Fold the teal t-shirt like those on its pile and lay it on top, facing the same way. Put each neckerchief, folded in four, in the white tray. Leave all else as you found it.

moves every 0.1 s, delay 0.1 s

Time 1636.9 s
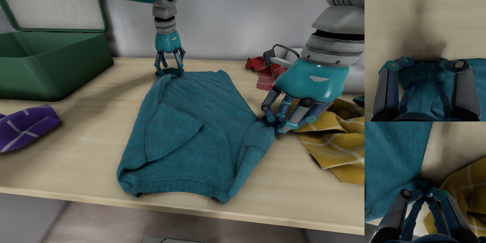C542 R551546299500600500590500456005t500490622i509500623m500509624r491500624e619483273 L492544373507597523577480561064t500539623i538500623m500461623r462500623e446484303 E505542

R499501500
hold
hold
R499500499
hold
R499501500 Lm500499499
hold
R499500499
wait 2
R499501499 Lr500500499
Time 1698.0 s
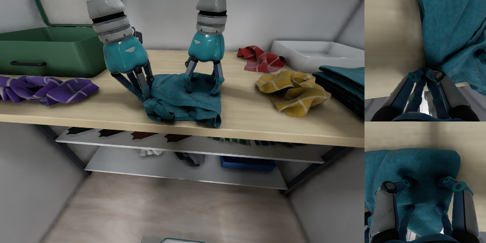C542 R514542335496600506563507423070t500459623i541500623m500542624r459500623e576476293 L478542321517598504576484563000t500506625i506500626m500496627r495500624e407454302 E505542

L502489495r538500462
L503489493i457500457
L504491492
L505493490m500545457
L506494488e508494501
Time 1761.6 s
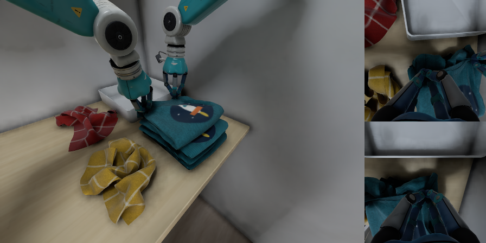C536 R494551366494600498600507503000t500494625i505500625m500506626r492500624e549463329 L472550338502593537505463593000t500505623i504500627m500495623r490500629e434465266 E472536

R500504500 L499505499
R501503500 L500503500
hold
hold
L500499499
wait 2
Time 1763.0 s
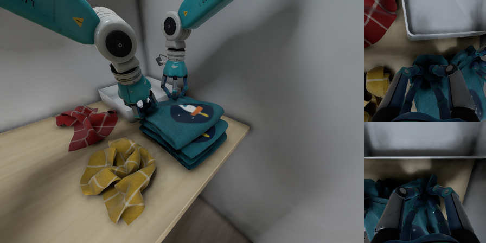C536 R494553367494600498600506503028t500480623i520500623m500521624r479500622e548465329 L472552338502593537505463593029t500522622i517500622m500480622r481500623e434467266 E472536

Rr499500501 Li502500501r498500501
Rt500501500 L500498500t500498500m500501500
R500497500t500501500 L500497500m500501500
R499497500 L500497500
R499497500 L499497500t500497499i497500499m500503499r503500499
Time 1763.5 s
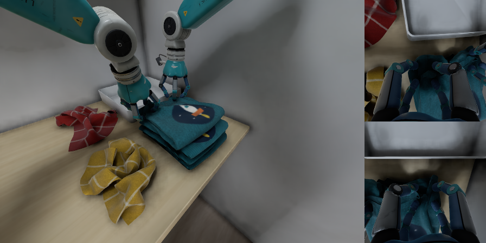C536 R494553367494600498600506503040t500473623i527500623m500527623r473500623e548465329 L472552338502593537505463593041t500527623i527500623m500473623r473500623e434467266 E472536

R499497500 L499497500t500494498i491500497m500508498r508500498
R499497500 L499497500t500494498
R499497500 L499497500i495500499m500505499r504500499
L499497500t500499500i500500501m500501500
R499498500 L500497500m500499501r499500501
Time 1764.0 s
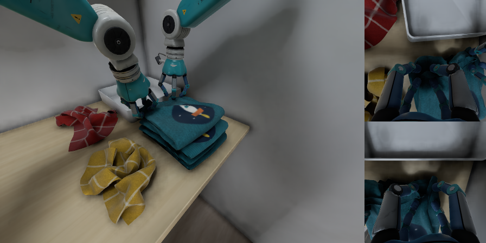C536 R493552367494600498600507503040t500473623i527500623m500527623r473500623e548465329 L471551339502593537505463593028t500521621i519500621m500480621r479500621e433467266 E472536

L500497500t500501501i502500501m500498501r498500501
R500498499 L500498500
Lt500505501i506500501m500494501r495500501
Lt500505501m500495501r495500501
hold
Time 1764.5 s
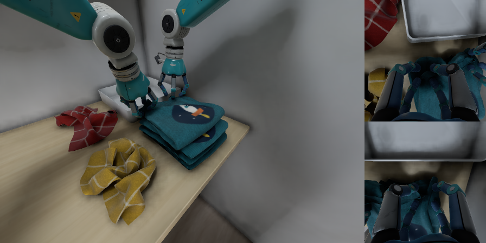C536 R493552367494600498600507503040t500473623i527500623m500527623r473500623e547465329 L471551339502593537505463593032t500523622i522500622m500477622r477500622e433467266 E472536

hold
R500494500t500497500i502500500m500503500r497500500 L500494499t500503500i504500500m500497500r497500500
R500488499 L500490499t500503500m500496500r497500500
R501482499 L500485499499500500500r497500500
R501480499t500496500i505500500m500504500r496500500 L501482499498500500500t500504500i504500500m500495500r495500500
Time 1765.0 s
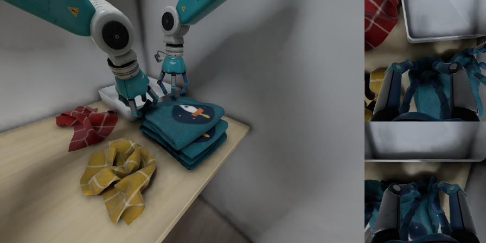C536 R492550368493600498600507503044t500471623i528500623m500529623r471500623e548464329 L471549339502593537505463593043t500528623i528500623m500472623r472500623e433465266 E472536

R501479499t500493500i508500500m500507500r493500500 L502480499498500500500t500508500i508500500m500492500r492500500
R501480498 L502481498498499500500
R502482497501500499500t500496500 L502484497496499499500
R504485494502500498500e503483498 L505486496495498498500
R508487490502500497500r499500500e503480498 L509487494494498498500
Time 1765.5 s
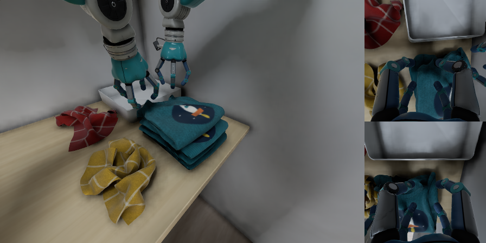C536 R493540367494600498600506503058t500464623i536500623m500536623r464500623e550457329 L471540338502595533504467594059t500536623i536500623m500464623r464500623e432460266 E472536

R512487487502500496500e509481498 L512487491494498498500
R515488483502500497500e513480498 L515488488494498498500
R517490480501500497500 L517490486495498498500
R517492479501500497500 L518492486495498498500
R516494480501500497500 L518494487495498498500
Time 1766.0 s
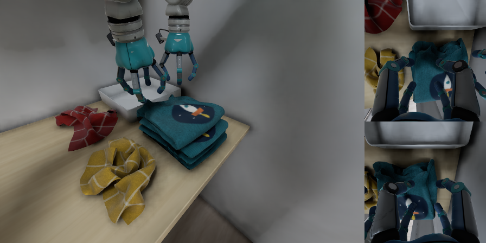C536 R500534360500600502600500504059t500463623i537500623m500536623r464500623e556445327 L478534333505597522499478597060t500537623i537500623m500463623r463500623e435457266 E472536

R514496484501500498500 L515496489496498498500
R510498488501500499500 L511498491497499499500
R506499493 L505498495
hold
hold
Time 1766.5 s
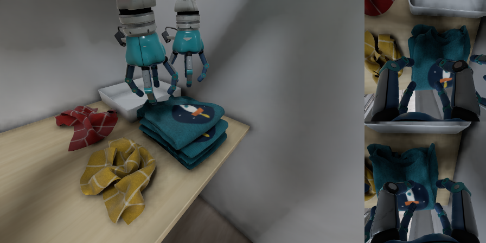C536 R506533353503600504600497504059t500463623i537500623m500536623r464500623e561440326 L485533328506599516496484599060t500537623i537500623m500463623r463500623e437457266 E472536

hold
hold
R502499496499500499500 L504499497500500499500
R505499494499500498500 L507500494499500498500
R509500491498500497500 L510501492498500497500
R511501489497500496500 L512502490498500496500
